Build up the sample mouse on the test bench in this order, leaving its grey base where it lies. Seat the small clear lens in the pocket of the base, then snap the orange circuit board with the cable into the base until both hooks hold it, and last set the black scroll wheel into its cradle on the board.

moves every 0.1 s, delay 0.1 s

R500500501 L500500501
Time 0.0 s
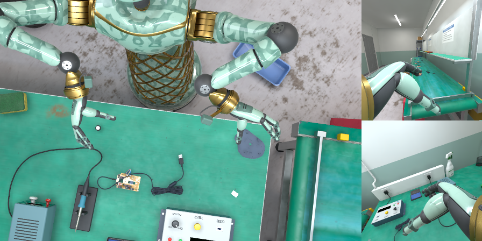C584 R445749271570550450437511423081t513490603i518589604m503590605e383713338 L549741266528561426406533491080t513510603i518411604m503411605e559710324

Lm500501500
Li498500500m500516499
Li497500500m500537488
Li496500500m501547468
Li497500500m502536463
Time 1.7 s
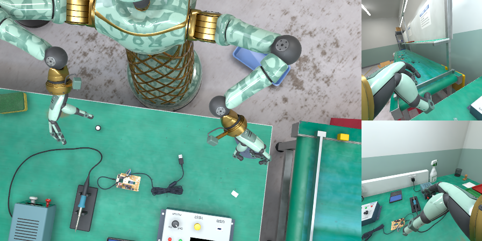C584 R427749274548570448425502434081t513490603i518589604m503590605e379716345 L548764249502577436405522524026t513488591i513435592m505463563e563718319

R479499505503507514500e502497497 L499536471511514505500t500498499i500503499m501500500
R481499505501508515500e503497494 L499537470511514505500t500492497i501509497m500500498
R479499504501508516500e503498495 L499535469511513505500t501500500i500499501m500500501
R476500504503507516500 L499531468511512504500t500499500i500503500m500501500
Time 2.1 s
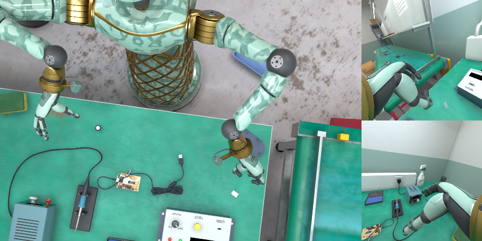C584 R417749275525581447419487443081t513490603i518589604m503590605e379716345 L547781236485587452411510546017t513482590i514441590m505463561e561723312

R473500505505505515500 L498526473509510503500t500502501i499497502m500500501
R470499505506504515500e496506501 L496521482505507502500
R467499506508503515500e494510501 L496513491
R466500506510502514500e494509503 L498504498500501501500i500499500
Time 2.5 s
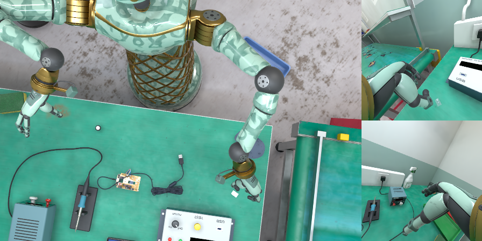C584 R404749277501588453420473447081t513490603i518589604m503590605e378717346 L547792226476591465418500557019t513483591i514439592m505463562e555727303

R466499505510501514500 L499500501
R466499505510501514500
R468500505510501515500
R470500504508501515500
